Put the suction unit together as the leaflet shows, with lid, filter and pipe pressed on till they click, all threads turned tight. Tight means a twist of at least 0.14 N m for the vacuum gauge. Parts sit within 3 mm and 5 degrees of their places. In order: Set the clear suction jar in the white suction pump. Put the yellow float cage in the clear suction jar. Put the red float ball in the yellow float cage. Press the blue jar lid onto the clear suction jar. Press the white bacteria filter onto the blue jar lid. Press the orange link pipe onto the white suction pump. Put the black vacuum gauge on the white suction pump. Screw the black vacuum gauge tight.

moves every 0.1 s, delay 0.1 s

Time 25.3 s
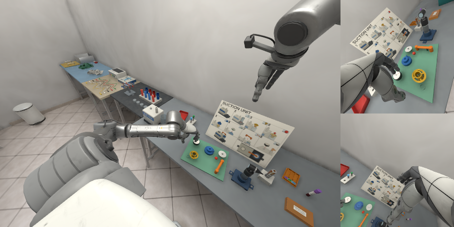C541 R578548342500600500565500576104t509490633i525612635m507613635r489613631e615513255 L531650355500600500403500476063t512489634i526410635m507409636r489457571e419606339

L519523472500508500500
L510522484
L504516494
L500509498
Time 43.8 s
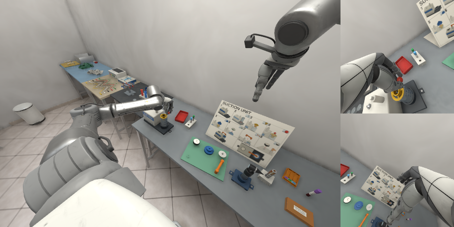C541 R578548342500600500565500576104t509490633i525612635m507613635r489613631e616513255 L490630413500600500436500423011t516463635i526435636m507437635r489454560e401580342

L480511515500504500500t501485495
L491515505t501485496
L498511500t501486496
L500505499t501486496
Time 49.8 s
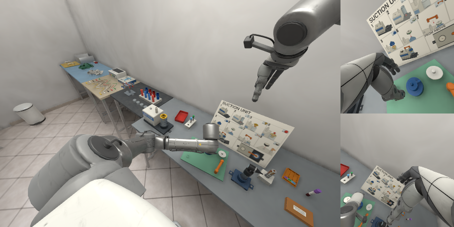C541 R578548342500600500565500576104t509490633i525612635m507613635r489613631e615513255 L564657361499600500458499409056t513485634i526413635m507413635r489457571e466621334

L504517495
L499510498
L499504499
hold
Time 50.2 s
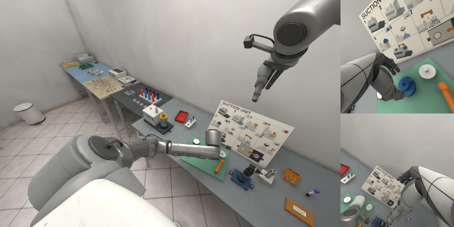C541 R578548342500600500565500576104t509490633i525612635m507613635r489613631e615513255 L566663360500600500458500409056t513485634i526413635m507413635r489457571e467623332

hold
hold
hold
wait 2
L498499500
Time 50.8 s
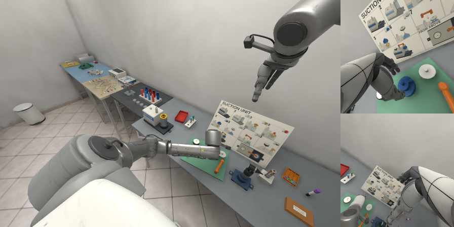C541 R578548342500600500565500576104t509490633i525612635m507613635r489613631e615513255 L566663360500600500458500409056t513485634i526413635m507413635r489457571e466623332

hold
hold
hold
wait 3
L500505498t501495500i500503500m500504500
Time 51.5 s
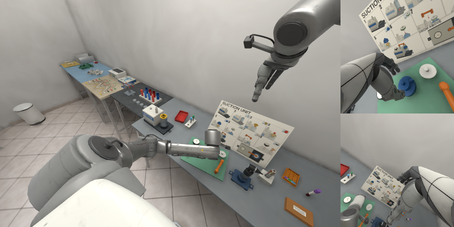C541 R578548342500600500565500576104t509490633i525612635m507613635r489613631e615513255 L565663360500600500458500409056t513485634i526413635m507413635r489457571e466623332

L500512498t501494500i500505500m500505500
L500514498t501494500m500505500
L500512499t501496500i500505500m500505500
L500510499t501497500i500505500m500505500
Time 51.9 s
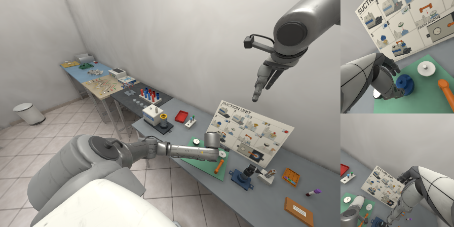C541 R578548342500600500565500576104t509490633i525612635m507613635r489613631e615513255 L565668360500600500458500409044t514479634i526419635m507419635r489457571e466624330

L500508498t500497500i500505500m500505500
Lt501497500i500505500m500505500
Lt501497500i500505500m500505500
L500499499t501496500i500505500m500505500
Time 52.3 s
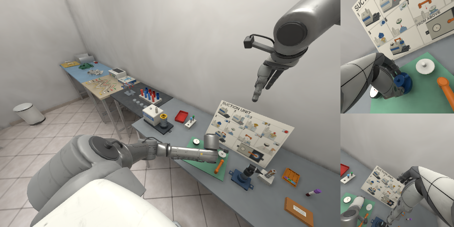C541 R578548342500600500565500576104t509490633i525612635m507613635r489613631e615513255 L566671360500600499458500409035t514476634i526425635m507425635r489457571e466625329

Li500505500m500505500
Lt500501500i499500500m500505500
Lt500495499i499502499m500502499
Lt501485496i499506498m500505497r500499498
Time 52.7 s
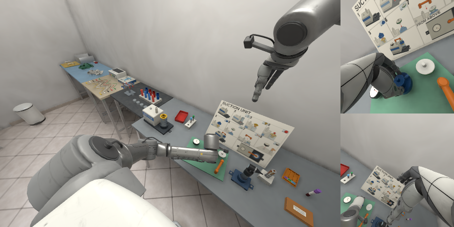C541 R578548342500600500565500576104t509490633i525612635m507613635r489613631e615513255 L566671360500600500458500409032t514476634i525427635m507429636r489457571e466625329

Lt502474493i499511497m499509496r500500497
Lt502474493i499512497m499511496
Lt502476493i498513497r500500497
L499497499t502477493r500500497
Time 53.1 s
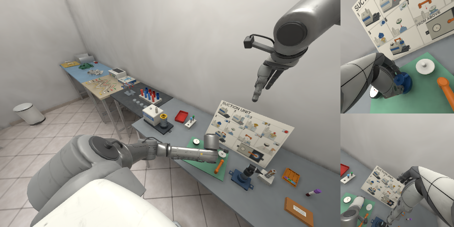C541 R578548342500600500565500576104t509490633i525612635m507613635r489613631e615513255 L566671360500600500458500409028t515472634i526427635m506429635r489457568e466625329

L499487499t502477493m500512495r500500497e502495506
L497476501t502477493r500499497e500492511
L486468509500502500500t502477493r500499497
L473465519500504501500t502476493m500511496r500499497
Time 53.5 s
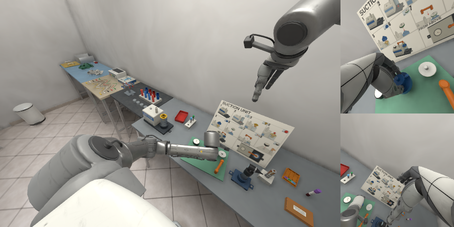C541 R578548342500600500565500576104t509490633i525612635m507613635r489613631e614513255 L563662362500600500457500410028t515473634i525428635m507429635r489456564e463622333

L464468525500504501500t502476493r500499497
L460473527500504500500t501476493e462481518
L459477528500505500500t501476493m499511496r500499498e459479517
L459479528500505500500t501476493r500498499e460478514
